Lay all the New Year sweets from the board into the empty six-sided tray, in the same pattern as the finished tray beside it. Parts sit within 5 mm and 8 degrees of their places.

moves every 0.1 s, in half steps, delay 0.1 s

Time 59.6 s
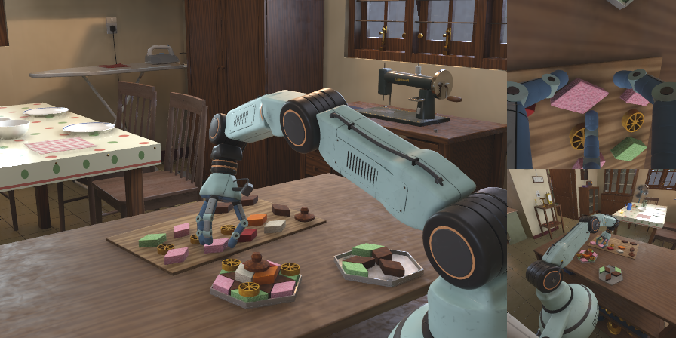C514 R478626587487592462404480483058t500463647i532518646m468519647e528550538

Rt500504499i496497499m505497499
Rt500505498i493496497m507495497
Rt500505497
R500498500t500508498i494496498m507494497
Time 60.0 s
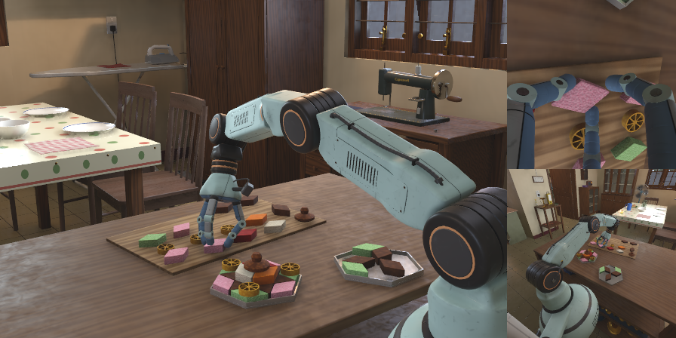C514 R478626587487592462404480483041t500471647i523513646m475515647e528550538

R500488500
R506478498m506493498
R541470491500494500500t500506498i499500500
R580466481500486500500
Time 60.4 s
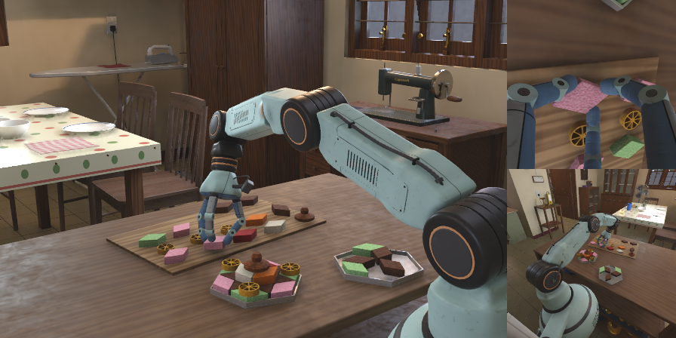C514 R478624587487592462404480483035t500473647i517510644m476516646e529549537

R603472475500482500500
R609484474500480500500
R611492473500480500500m506491497
R611494473499480498500
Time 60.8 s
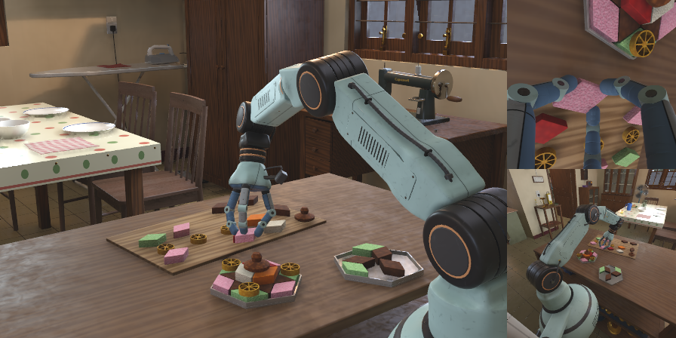C514 R499618582491592461406479472035t500473647i517510644m476516647e537531532

R613498473499480498500
R615500472499480498500
R611502475499480498500
R611504475499480498500
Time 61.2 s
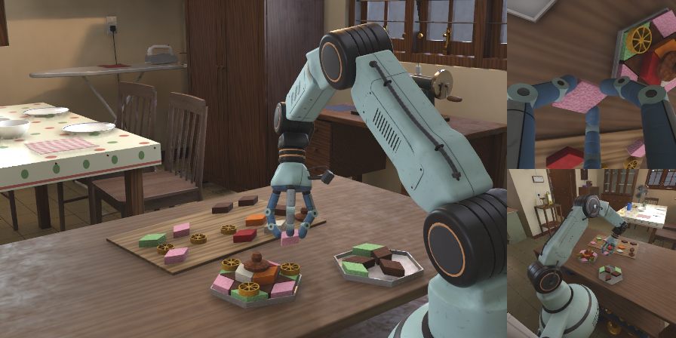C514 R523618576497591460411479459035t500473647i517510644m476516647e546519528

R603510475499480498500
R593512478499482498500
R564514485499488498500
R537514492499494498500
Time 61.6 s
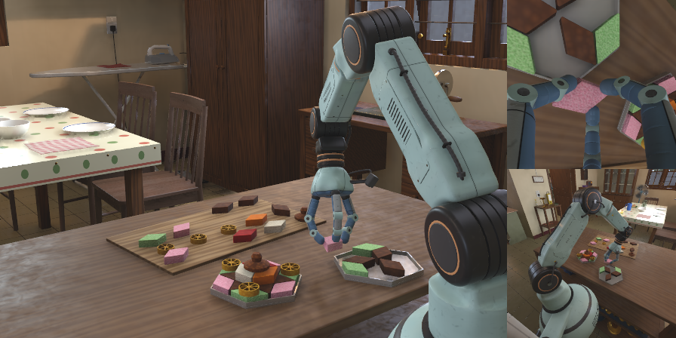C514 R546619571502591459418479447035t500473647i517510644m476516647e554513526

hold
R504502499m505491497
hold
hold
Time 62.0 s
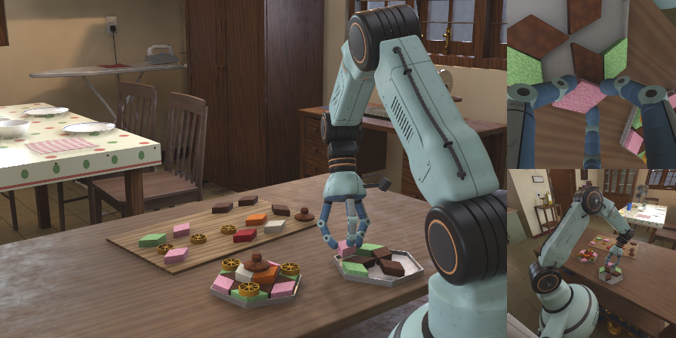C514 R551621570504591459419479445035t500473647i517510644m476516647e556513526

R499502504502502499500
R500504506502504499500
R502510506502504499500
R501514502
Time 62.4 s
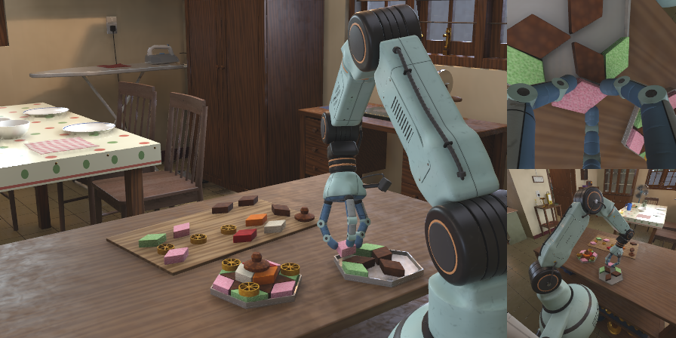C514 R551622571504592460418480446035t500473647i517510644m475515647e556513526

R501514498
R503512495
R501512498
R498512501
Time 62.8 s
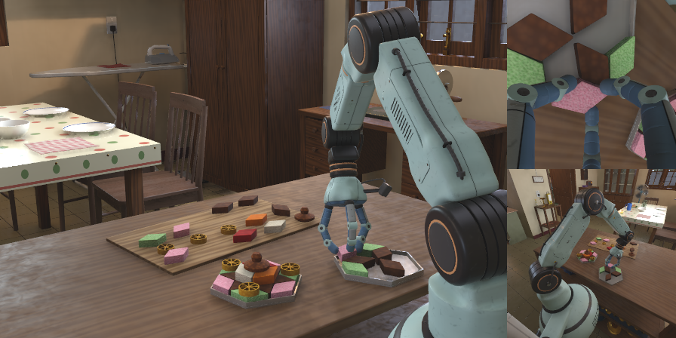C514 R551625570504592460418480447035t500472647i517510644m475515647e556514527

R499508502
hold
R500500500
hold
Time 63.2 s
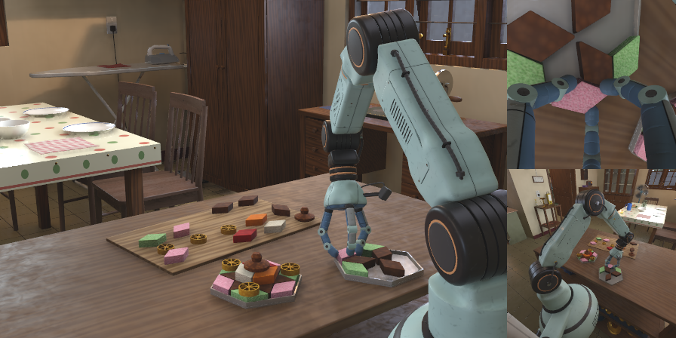C514 R551626571504592460418480447035t500472647i517510644m475515647e556515528

Rt500505499m504494498
Rt500502500m501498500
R500498500t500499500i501501500m499501500
R500496500t500497499i503502500m497502500
R499496498t500495499i505503500m495502499
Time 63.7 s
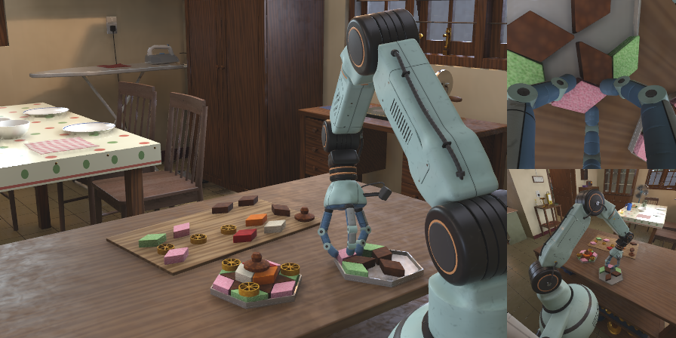C514 R551626571504592460418480447036t500471647i517510644m474516647e556515528

R499494498t500490499i513507501m491504499
R499488498t500493500i512507502m494502500
R496476499500502500500i510506502m497501500
R483466505501508502500i506503501
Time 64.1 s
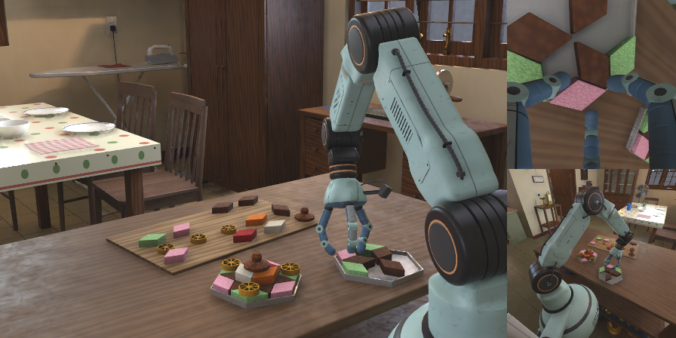C514 R551625570504592460418480447051t500464646i524514645m469518646e556514527

R440466516504524501500
R399472526508540498500
R379482529506548500500
R376488530507550502500
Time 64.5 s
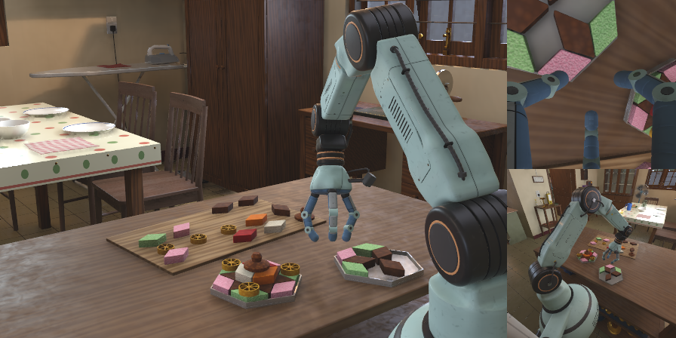C514 R539618573497593464410482461060t500462646i532519646m467519646e553512524

R376492530505550503500
R374494531503552503500
R374498533501552504500
R374498533502550506500
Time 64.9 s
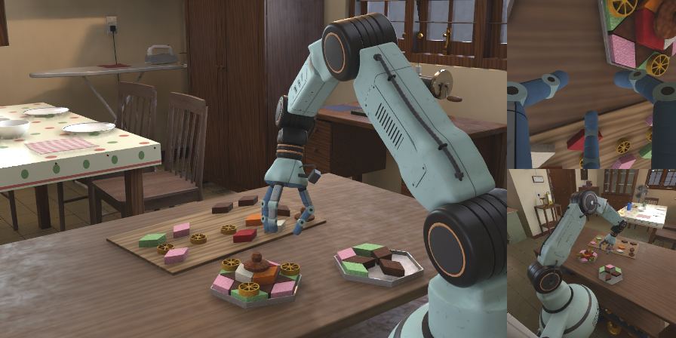C514 R511615580484594471402482496060t500462646i532519646m467519646e544517525

R374500533500550508500
R374500533498552509500
R376502532496552509500
R376504532496550509500
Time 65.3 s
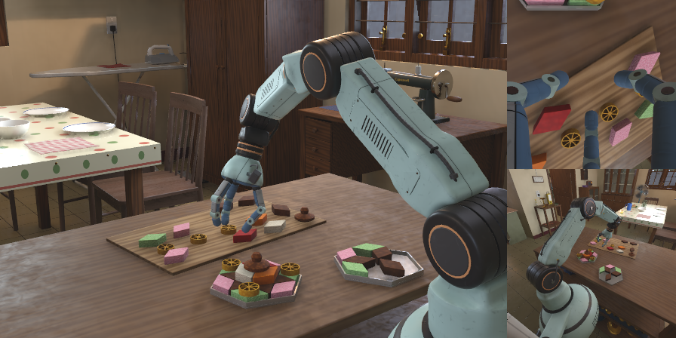C514 R487615586472593478406479527060t500462646i532519646m467519646e536525527

R376506530494550510500
R376508530493550512500
R382512531491546513500
R398514529493540512500
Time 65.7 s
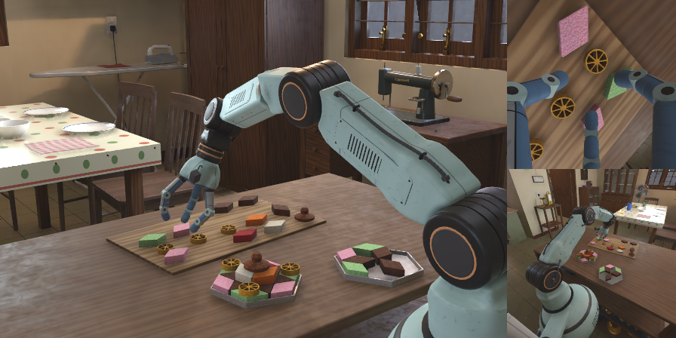C514 R456616594459590487427476564060t500462646i532519646m467519646e527539530

R429516521494528510500
R458514513498516507500
R479510507499508504500
hold
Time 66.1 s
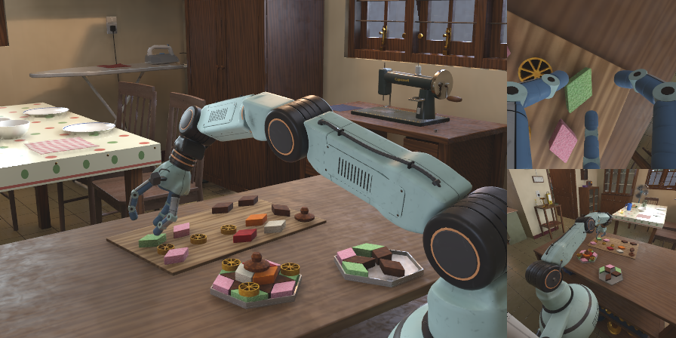C514 R440618598451587493444475579060t500462646i532519646m467519646e521554533

hold
hold
R501508502
R501514504
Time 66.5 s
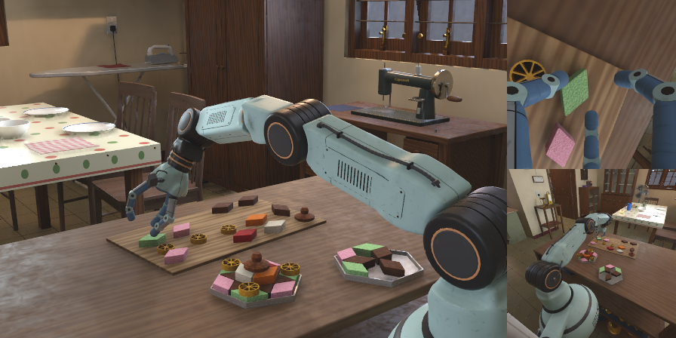C514 R439619599450587493445475580060t500462646i532519646m467519646e521555533

R501520502
R500522500
R500520500
R500516500
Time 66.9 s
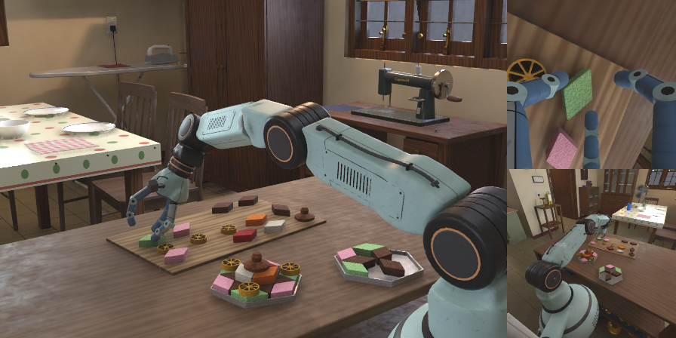C514 R439623599450587493445475580060t500462646i532519646m467519646e521556534

R500510500
hold
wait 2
Rt500511500i490494500m510494500
hold
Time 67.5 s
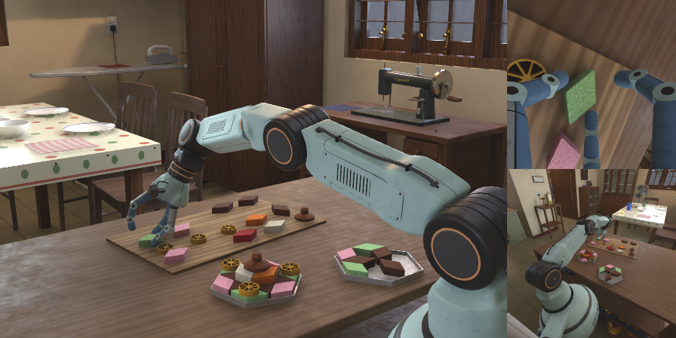C514 R439625599450587493445475580060t500462646i532519646m467519646e521557534

Rt500511500i490495500m510494500
Rt500502499i497498499m504498499
Rt500504498i496498498m506496497
Rm506495497
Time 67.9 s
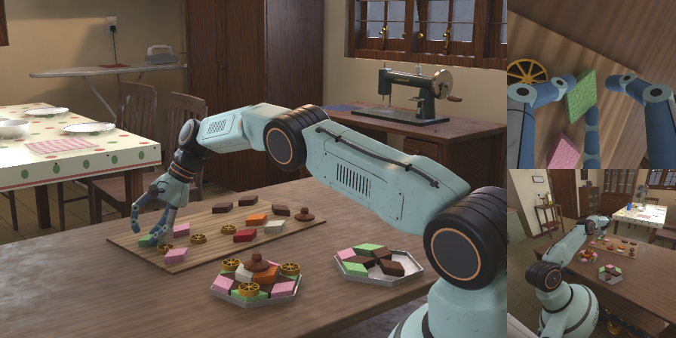C514 R439625599450587493445475580041t500471647i523513646m475516647e521557534

R500494500t500507498i495497498m507494497
R500482500i496498499m505494498
R521474494m505493498
R560474484502496499500
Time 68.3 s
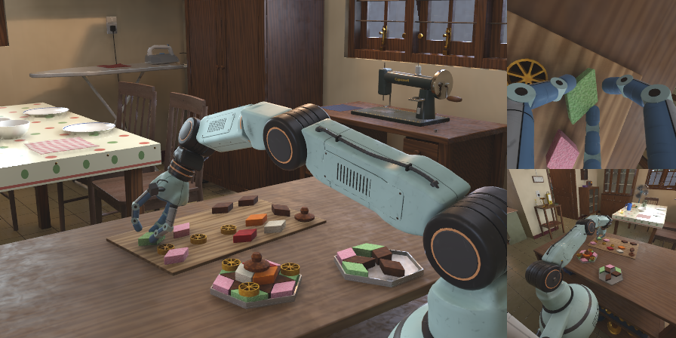C514 R439624599450587493445475580037t500472646i519511644m477516646e521557534

R592476474502490499500
R611482467500488500500
R620488467500488500500
R620492467499488498500
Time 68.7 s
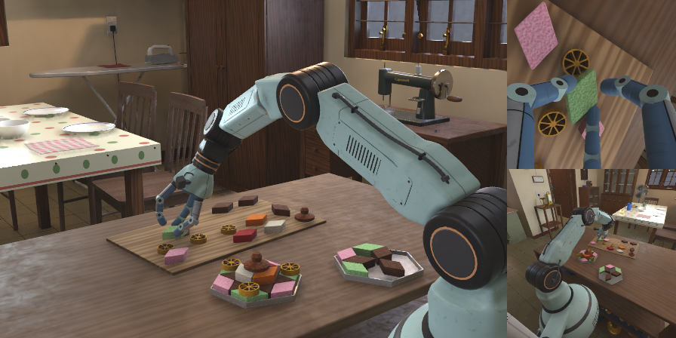C514 R453619595450586492442474577035t500472646i517510644m476516646e528535529

R619494465498486499500
R619496465498486499500
R621496466499486498500m505491498
R621496466499486498500
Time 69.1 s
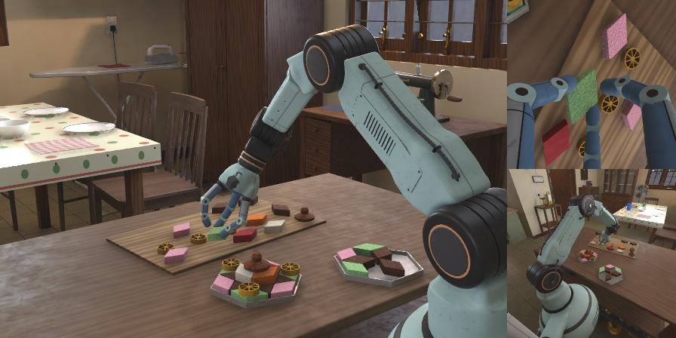C514 R479618587451586487435474572035t500472646i517510644m476516646e539520524

R621498465499486498500
R619500465499486498500
R621500466498486499500
R620500467498488499500
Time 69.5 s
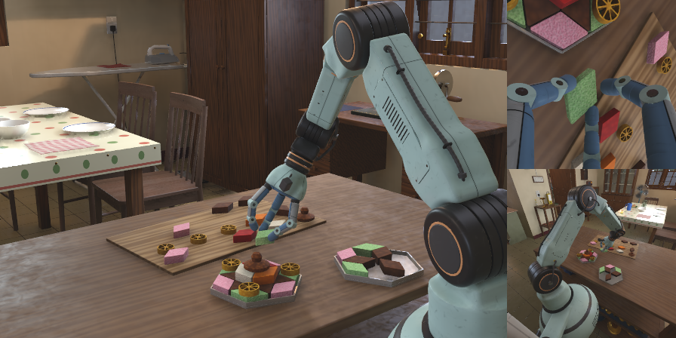C514 R508617578452586483428473564036t500472646i517510644m475515647e551511521

R621500466499488498500
R621502466499486498500
R622502468499486498500
R622504468499486496500
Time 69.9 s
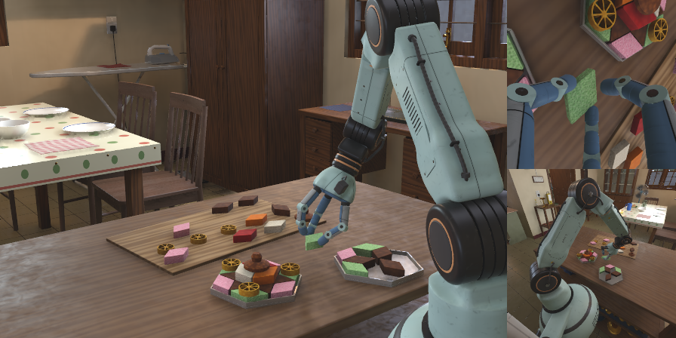C514 R531617572454586479424473559036t500472646i517510644m475515647e563505520

R621504466499486496500
R621506466499486498500
R616508470499486498500
R606510472498488499500
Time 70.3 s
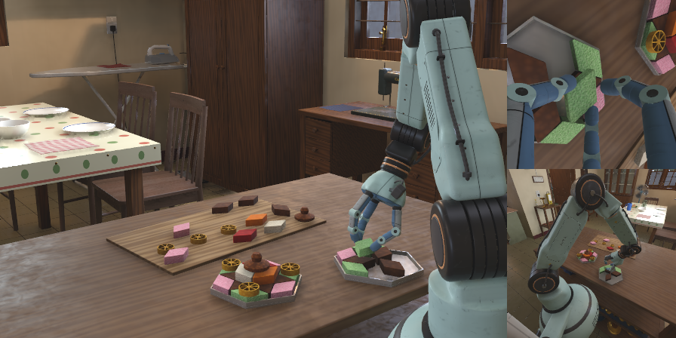C514 R561618563457587474417474550036t500472646i517510644m475515647e577503519

R585512478498490499500
R558512485
R531510494499496498500
hold
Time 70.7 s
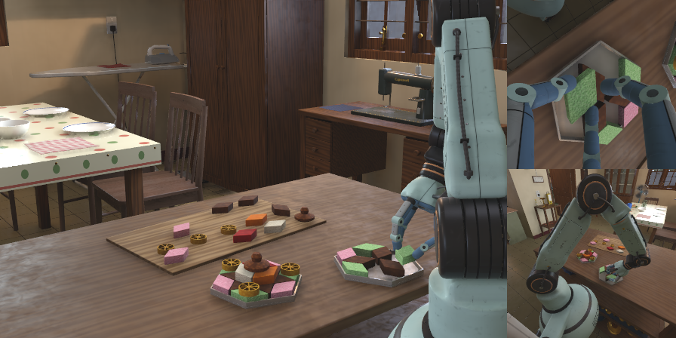C514 R579620558459586471414474545036t500472646i517510644m475515647e587503519

hold
hold
hold
R503502497501502498500
